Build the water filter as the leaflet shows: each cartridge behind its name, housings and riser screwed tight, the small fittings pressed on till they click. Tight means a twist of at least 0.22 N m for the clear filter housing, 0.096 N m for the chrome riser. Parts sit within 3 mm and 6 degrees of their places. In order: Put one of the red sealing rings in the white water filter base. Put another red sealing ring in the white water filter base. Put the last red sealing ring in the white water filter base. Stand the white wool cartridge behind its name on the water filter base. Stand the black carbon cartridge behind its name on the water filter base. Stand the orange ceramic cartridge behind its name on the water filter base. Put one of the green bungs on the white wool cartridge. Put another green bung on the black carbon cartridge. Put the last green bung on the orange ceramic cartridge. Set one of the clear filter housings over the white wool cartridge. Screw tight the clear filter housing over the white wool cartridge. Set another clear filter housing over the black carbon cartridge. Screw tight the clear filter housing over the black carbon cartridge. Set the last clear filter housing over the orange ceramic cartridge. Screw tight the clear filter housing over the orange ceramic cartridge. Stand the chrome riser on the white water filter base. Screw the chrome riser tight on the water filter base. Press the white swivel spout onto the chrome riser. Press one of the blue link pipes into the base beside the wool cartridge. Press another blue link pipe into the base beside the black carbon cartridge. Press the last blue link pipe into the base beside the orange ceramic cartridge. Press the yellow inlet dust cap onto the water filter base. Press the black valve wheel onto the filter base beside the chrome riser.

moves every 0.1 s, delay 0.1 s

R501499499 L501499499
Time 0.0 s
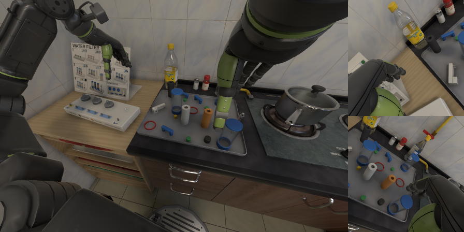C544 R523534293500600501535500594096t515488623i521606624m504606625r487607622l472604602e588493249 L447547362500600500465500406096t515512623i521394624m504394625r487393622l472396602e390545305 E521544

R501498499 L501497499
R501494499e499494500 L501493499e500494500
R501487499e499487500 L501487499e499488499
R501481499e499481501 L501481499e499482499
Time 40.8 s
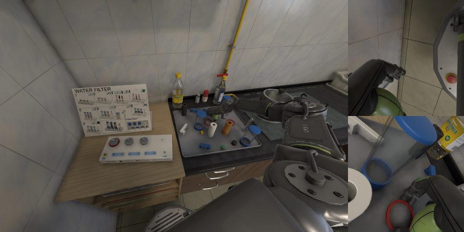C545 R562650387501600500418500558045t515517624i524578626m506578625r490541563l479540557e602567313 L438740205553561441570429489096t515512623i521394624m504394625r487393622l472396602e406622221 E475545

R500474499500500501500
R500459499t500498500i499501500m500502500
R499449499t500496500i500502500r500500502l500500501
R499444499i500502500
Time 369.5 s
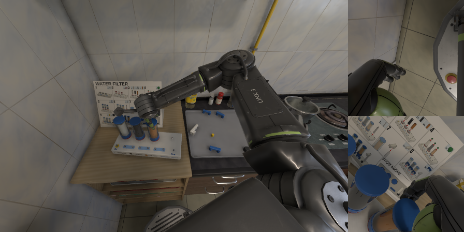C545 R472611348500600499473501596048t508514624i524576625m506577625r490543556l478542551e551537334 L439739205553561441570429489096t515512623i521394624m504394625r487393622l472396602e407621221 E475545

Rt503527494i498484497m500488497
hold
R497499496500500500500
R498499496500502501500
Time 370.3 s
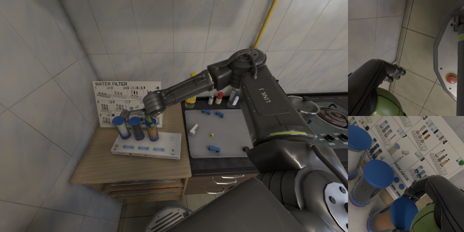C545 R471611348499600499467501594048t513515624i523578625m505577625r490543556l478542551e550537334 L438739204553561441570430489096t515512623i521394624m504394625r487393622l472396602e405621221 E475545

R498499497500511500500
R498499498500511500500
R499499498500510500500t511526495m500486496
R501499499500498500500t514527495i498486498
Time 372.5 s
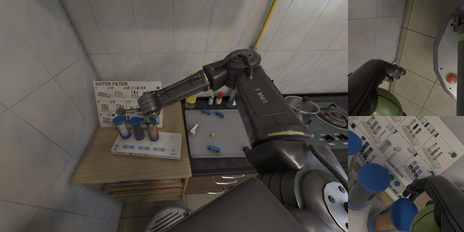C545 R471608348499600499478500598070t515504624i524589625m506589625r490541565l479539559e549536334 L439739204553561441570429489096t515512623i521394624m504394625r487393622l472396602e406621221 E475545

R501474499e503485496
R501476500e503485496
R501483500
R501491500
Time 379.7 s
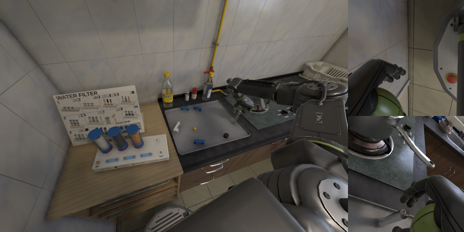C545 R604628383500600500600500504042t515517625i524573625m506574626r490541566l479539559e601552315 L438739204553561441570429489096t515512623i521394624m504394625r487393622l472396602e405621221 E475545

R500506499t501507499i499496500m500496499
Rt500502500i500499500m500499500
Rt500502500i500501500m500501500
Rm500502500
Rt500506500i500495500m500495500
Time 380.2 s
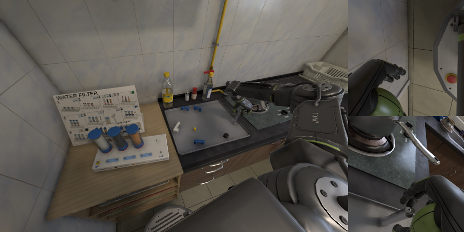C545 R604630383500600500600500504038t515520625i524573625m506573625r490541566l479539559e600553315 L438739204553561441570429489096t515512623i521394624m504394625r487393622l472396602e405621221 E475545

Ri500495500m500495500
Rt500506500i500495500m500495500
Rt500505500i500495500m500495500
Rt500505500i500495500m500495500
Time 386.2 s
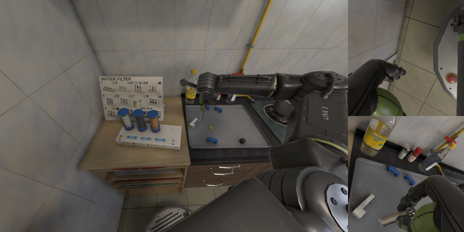C545 R537604367501600500546500589008t515536624i523555625m507561626r490543556l478542550e597546317 L438739205553561441570430489096t515512623i521394624m504394625r487393622l472396602e405621221 E475545

R457508493500483501500e480498514
R457508494500483500500e476498515
R456509494500482500500m498483491e473498515
R455509493500483501500
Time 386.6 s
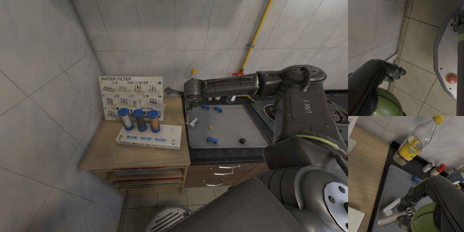C545 R516608365501600500518500598008t515536624i523555625m507561626r490543556l478542550e584544326 L438739204553561441570430489096t515512623i521394624m504394625r487393622l472396602e405621221 E475545

R458509493500485501500
R461508494500488500500
R469506496501491500500
R478503497501494501500
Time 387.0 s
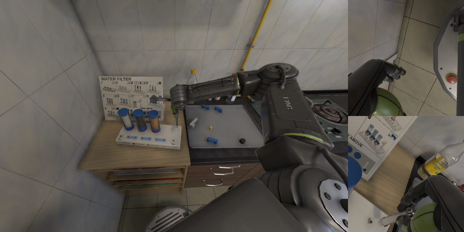C545 R500612363501600500500500600008t515536624i523555625m507561626r490543556l478542550e573545331 L439739204553561441570429489096t515512623i521394624m504394625r487393622l472396602e406621221 E475545

R489501497
hold
hold
hold
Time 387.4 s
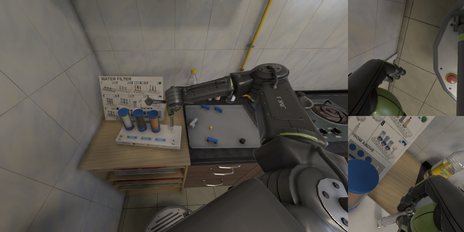C545 R497613363500600500497500600008t515536624i523555625m507561626r490543556l478542550e571546332 L439739204553561441570429489096t515512623i521394624m504394625r487393622l472396602e406621221 E475545

hold
hold
R501499500
hold
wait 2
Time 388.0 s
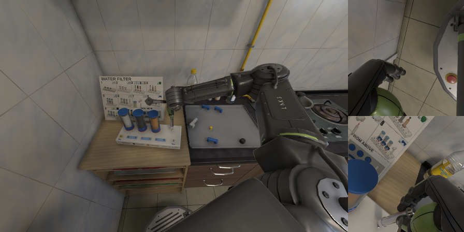C545 R497613363500600500497500600008t515536624i523555625m507561626r490543556l478542550e572546331 L439739204553561441570429489096t515512623i521394624m504394625r487393622l472396602e406621221 E475545

R501499498
R500500497501500499500t503524490i499492497m498482491
R500500496
R499501496501500499500
R500501496502500498500
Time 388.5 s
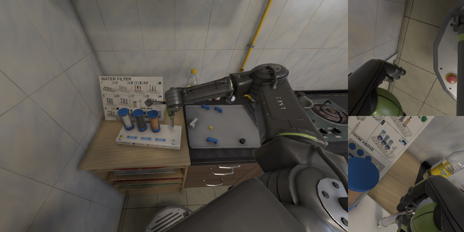C545 R497614362501600501498499600006t517537624i524555625m504560625r490543556l478542550e571546332 L439739204553561441570429489096t515512623i521394624m504394625r487393622l472396602e406621221 E475545

R500502496e496496501
R499502496501500499500e497497501
R499502497501500499500
R500504497501500499500t499523490
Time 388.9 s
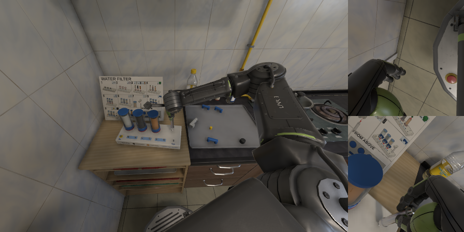C545 R497615361503600503497497600006t518537624i524555625m504560625r490543556l478542550e569546332 L439739204553561441570429489096t515512623i521394624m504394625r487393622l472396602e406621221 E475545

R501504498
R501504499
R500504499
R500498499
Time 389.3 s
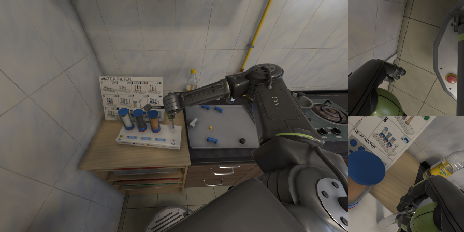C545 R497616361503600504497496600006t517537624i524555625m504560625r490543556l478542550e569547333 L438739205553561441570429489096t515512623i521394624m504394625r487393622l472396602e406621222 E475545

R501498499
Rt498522491
hold
hold
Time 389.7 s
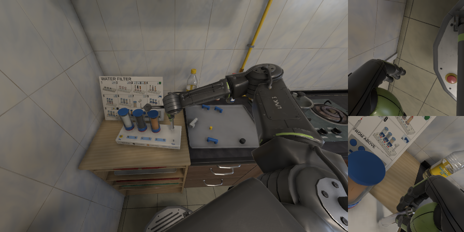C545 R497616361504600503497497600006t517537624i524555625m504560625r490543556l478542550e569546332 L439739204553561441570429489096t515512623i521394624m504394625r487393622l472396602e406621221 E475545

hold
R500495499
R500492499
R500493499t497523491
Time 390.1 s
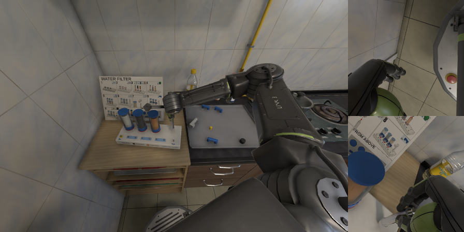C545 R497615361504600504497497600006t517537624i524555625m504560625r490543556l478542550e569546332 L439739204553561441570429489096t515512623i521394624m504394625r487393622l472396602e406621221 E475545

hold
hold
hold
R500499499
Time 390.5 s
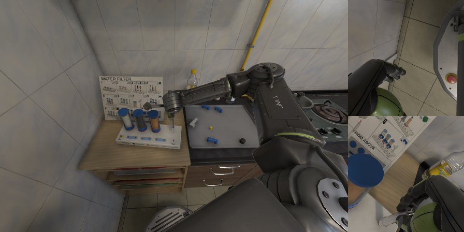C545 R497614361504600503497497600006t516536624i524554624m504560625r490543556l478542550e569546332 L439739204553561441570429489096t515512623i521394624m504394625r487393622l472396602e406621221 E475545

R499501499
R499504499
R500505499
R500505499
R500504499t497523490m501483490
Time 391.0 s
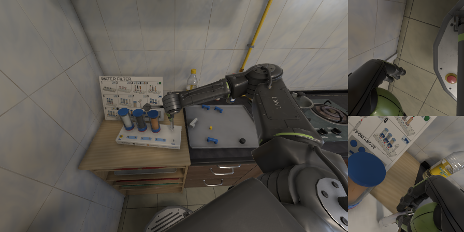C545 R496616361504600503497497600006t516536624i524554624m504560625r490543556l478542550e568547333 L439739204553561441570429489096t515512623i521394624m504394625r487393622l472396602e406621221 E475545

R500504499
R500504499
R500499499500500500500i499497499m504481490
R500498499500500500500
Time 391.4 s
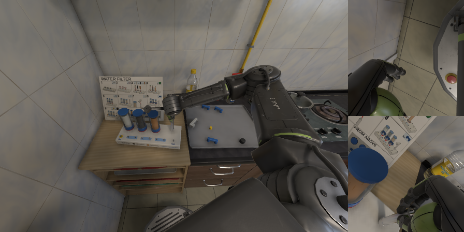C545 R496618361504600504498496600003t514538624i523551623m502561625r490543556l478542550e568548333 L438739205553561441570430489096t515512623i521394624m504394625r487393622l472396602e405621222 E475545

Rt498521491m501482492
R500499499t499522491i499500500m494483493
hold
Rt502521492i499496498m496482492
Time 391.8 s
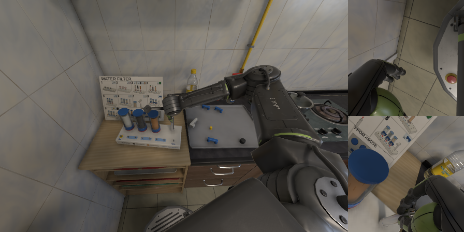C545 R496618361504600504497497600004t512537624i522550623m509563626r490543556l478542550e568548333 L439739205553561441570429489096t515512623i521394624m504394625r487393622l472396602e406621221 E475545

hold
R501499499500503500500t502519493m497482491
R501499499501509500500t502518493i500499500
R501499499501517501500i500501500
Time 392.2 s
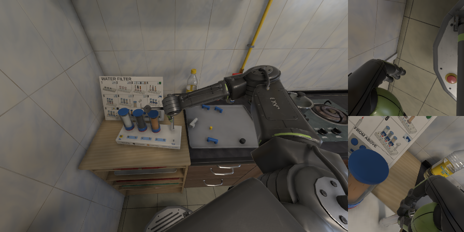C545 R496618361504600504501496600003t513537624i522547622m508563626r490543556l478542550e567548333 L439739204553561441570429489096t515512623i521394624m504394625r487393622l472396602e406621221 E475545

R501499499501526501500t502517494
R501498498502535501500t502516494m498483492e468505506
R500498498502542502500 Le500500500
R500498497502539502500i500499500m498483492e467507503
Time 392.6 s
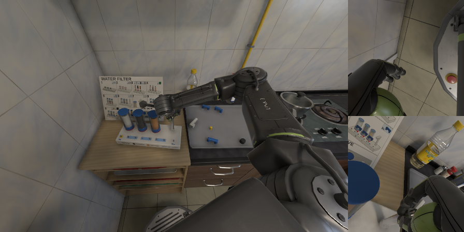C545 R496619361503600504542495591003t514538624i522549622m508564626r490543556l478542550e555552335 L439740204553561441570429489096t515512623i521394624m504394625r487393622l472396602e406622221 E475545

R501498496501532501500t501514495m498482491e472498501
R501498495500521500500m498483492e480493500
R500498495500509500500m497482491e490497500
R500498495500502500500e496499500
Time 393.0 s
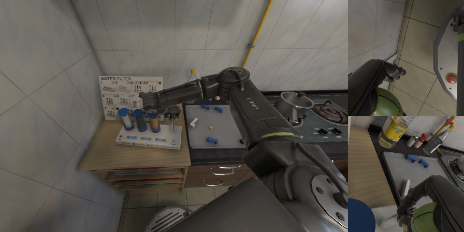C545 R497618361504600504574494566003t515539624i522549623m508565626r490543556l478542550e548550335 L439739204553561441570429489096t515512623i521394624m504394625r487393622l472396602e406621220 E475545

hold
Rt500512495m499480490
R500498498500500500500
hold
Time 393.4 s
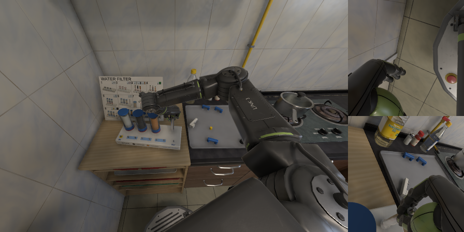C545 R497618361504600505575494566003t516539623i522549623m505564626r490543556l478542550e547550335 L439740204553561441570429489096t515512623i521394624m504394625r487393622l472396602e406621220 E475545

hold
hold
Rt499509497i500499500m500486494
R500498496t500503499i500499500m500495498
R499498495499499500500t500499500i500501500m500501500
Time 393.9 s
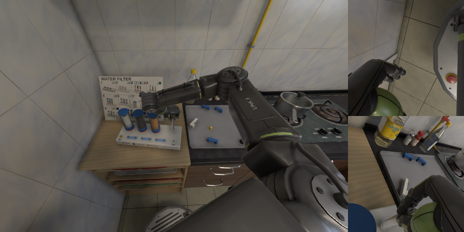C545 R497618361504600505575494566003t516538624i523549623m505564626r490543556l478542550e547550335 L439740204553561441570429489096t515512623i521394624m504394625r487393622l472396602e406621221 E475545

Rt500497500i500503500m500503500
Rt500495500i500505500m500504499
Rt499489500i501515501m500506498r500498504l501498502
Rt499490501i501518502m501506499r500499504l500498505
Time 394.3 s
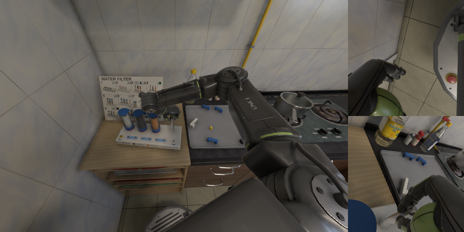C545 R496618361504600504575495566016t516532624i523556623m505571625r490542557l478541551e547550335 L439740204553561441570429489096t515512623i521394624m504394625r487393622l472396602e406621221 E475545

Ri500518502r500498507l500499504
Ri500508501m501497500r500499505l500499506
Ri500499500m500494500r500500503
Ri500496500m500495500r500500502
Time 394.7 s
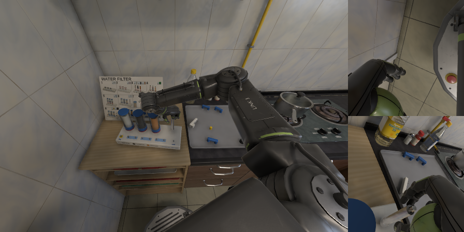C545 R496618361504600504575495566032t515526625i523572625m506572625r490540563l478539557e547550336 L439740204553561441570429489096t515512623i521394624m504394625r487393622l472396602e406621221 E475545

R501499499497495502500r500500502
R501499500495489503500l501500501
R502498500496479502500r500500501
R501499499498469501500r500500501
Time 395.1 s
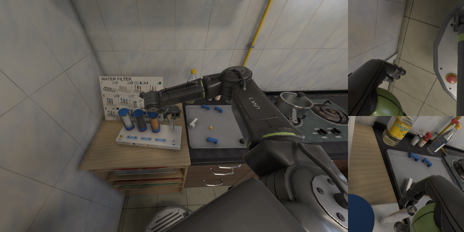C545 R496618361501600500567500575029t515525625i523569625m506569625r490540565l479539559e550550336 L439740204553561441570429489096t515512623i521394624m504394625r487393622l472396602e406621221 E475545

R501500499499461500500e531493496
R501500499500456500500
R501499499499454501500
R502499499499454501500e540497489
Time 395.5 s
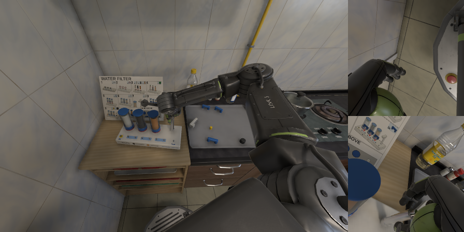C545 R496618361501600499505501600028t515525625i523569625m506568625r490540566l479539560e568547333 L439739204553561441570429489096t515512623i521394624m504394625r487393622l472396602e406621221 E475545

R502499500499454501500
R501499500499454501500
R501500499499457501500e527497488
R501499499499460501500e514492492
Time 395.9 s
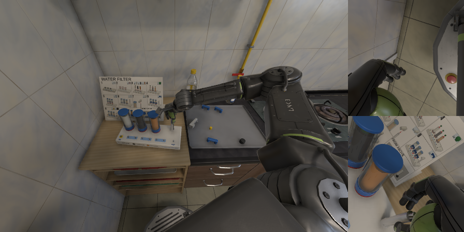C545 R496618360501600499448501585028t515525625i523569625m506568625r490540566l479539560e579547329 L438740204553561441570429489096t515512623i521394624m504394625r487393622l472396602e406621221 E475545

R500498500500465501500
R500498501500471501500
R501499501500481500500e501496499
R500498501500491501500
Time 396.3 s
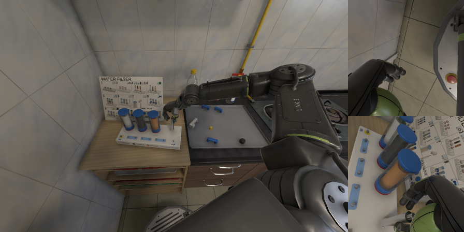C545 R496618361501600499413501550028t515525625i523569625m506568625r490540566l479539560e584544326 L438740204553561441570429489096t515512623i521394624m504394625r487393622l472396602e406621221 E475545

hold
R501499499500500500500
Rm500499500
R501499498500501500500i500496500m500495500
R503499497500502500500t500501500
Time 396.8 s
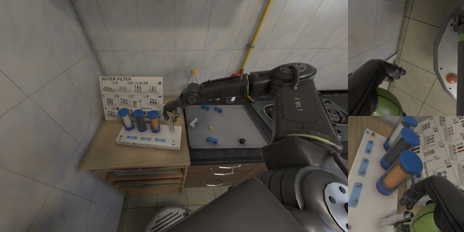C545 R496618361500600499412500548028t515525625i523568625m506568625r490540566l479539560e584544326 L438740204553561441570429489096t515512623i521394624m504394625r487393622l472396602e406621221 E475545

R504499497500504500500i500496500m500495500
R502499497500507500500i500496500m500495500
R500499498500512499500i500496500m500495500
R500499499500517499500i500496500m500495500
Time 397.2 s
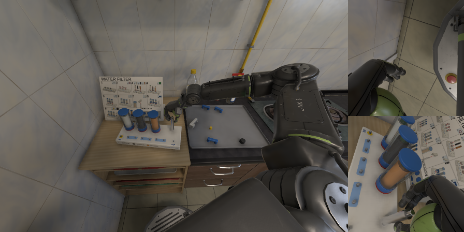C545 R497618360500600499416501555021t515526625i523563625m506561626r490540566l479539560e585543326 L438740204553561441570429489096t515512623i521394624m504394625r487393622l472396602e406621221 E475545

R500499498501525499500i500496500m500500499
R500499498501534500500i500496500m500501499
R500499498501541500500i500496500e479502510
R499499498501547500500i500495500
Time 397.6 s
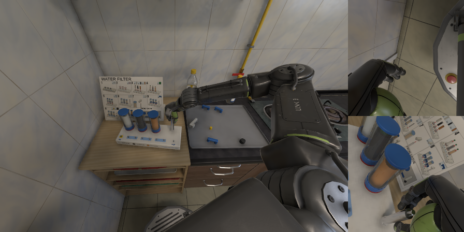C545 R497618360501600499446501584019t515526625i524558625m507562626r490540566l479539560e580545328 L438740204553561441570429489096t515512623i521394624m504394625r487393622l472396602e406621221 E475545

R499499499501551500500t500505499i500499499m500497499e458500515
R500499499501552500500t501511497i499497498m499494498r500500498l500501498
R500498498501551499500t501517495i499495497m499491496r500500497l501500497e453502512
R500498497501551499500t501517494i498493497m499489495r500500497l501500497
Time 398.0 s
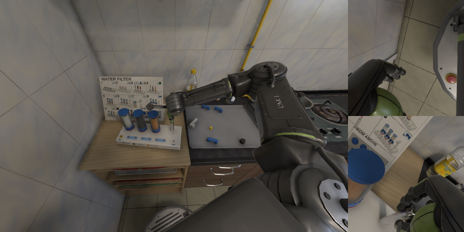C545 R497618360499600500517501599011t516534623i524556625m506563626r490540565l479539558e563545334 L439740204553561441570429489096t515512623i521394624m504394625r487393622l472396602e406621221 E475545

R501498497501551499500t501513496i498493497r500500497l501500497e455507506
R501498497500551500500i498493498m500488495r500500497
R501498496500545500500r500500497l500500498e466505501
R501498495500536500500i498491497m499487495r500500497l500500498e471494499
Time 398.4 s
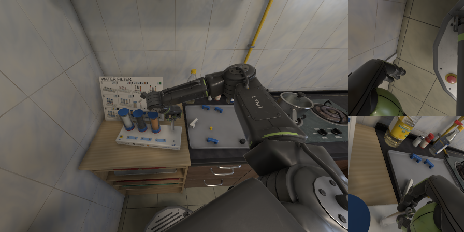C545 R498618360500600500579500561008t517537622i523556625m506563626r490540561l479539555e548548335 L439740204553561441570429489096t515512623i521394624m504394625r487393622l472396602e406621221 E475545

R501498495500523500500t500512496i498490496m499486494l500501498e480493499
R501498495499510500500r500501497l500501498e490495499
R500498495e497497499
Re498502500
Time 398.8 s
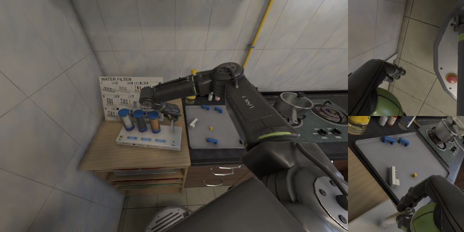C545 R498618360501600501593499536007t517536623i524555625m506562626r490541558l479540552e543546334 L439740204553561441570429489096t515512623i521394624m504394625r487393622l472396602e406621220 E475545

Rt499513496i498491497r500501499l500501499
hold
R500499499500500500500
Rt499514495i498490496m499486494r499501499l500501500
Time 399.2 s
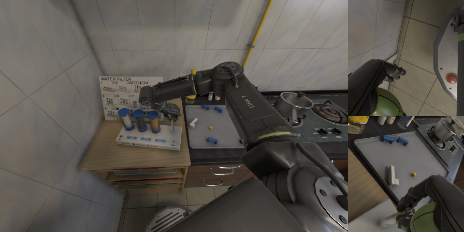C545 R498618360501600500593499536007t517536623i524555625m506562626r490542556l478541551e542546335 L439740204553561441570429489096t515512623i521394624m504394625r487393622l472396602e406621221 E475545

R500499498
hold
Ri498493497r500501500
R501499499500500500500
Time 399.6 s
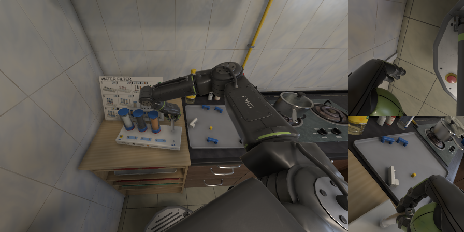C545 R498618361501600501593498536006t516536623i524552624m506562626r490543556l478542551e542546335 L439740204553561441570429489096t515512623i521394624m504394625r487393622l472396602e406621221 E475545

hold
hold
hold
R501499499500500500500
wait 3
R500499498498493501500t500511496i498496499m500489496
R500499497498486502500t500504499i499499500m500496499
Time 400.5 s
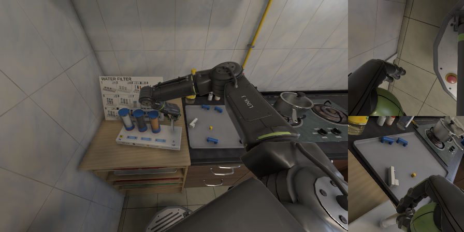C545 R498618361501600501593498537006t516536623i524552624m506562626r490543556l478542551e543546335 L439740204553561441570429489096t515512623i521394624m504394625r487393622l472396602e406621221 E475545

R500499496498475501500t500499500i500501500m500501500
R500499497499463500500t500496500i501502499m500503499
R501500497499453500500t499494500i500504499m500504499e531490498
R501500498499447501500t499493501i501510500r500498503l501498503
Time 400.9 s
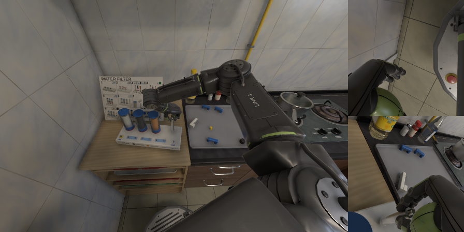C545 R497618360500600499569501572012t516534623i525555624m506565626r490543556l478542551e552543335 L439740204553561441570429489096t515512623i521394624m504394625r487393622l472396602e406621221 E475545

R501499499499445501500t499496501i500511501m500501500r500499503l500499503e545492493
R502499499500444501500i499508501m500499500r500498506l500498505
R501499499500444501500i499502500r500500504l500499503e548499487
R501499499500445501500i499499500r500500504l500500503
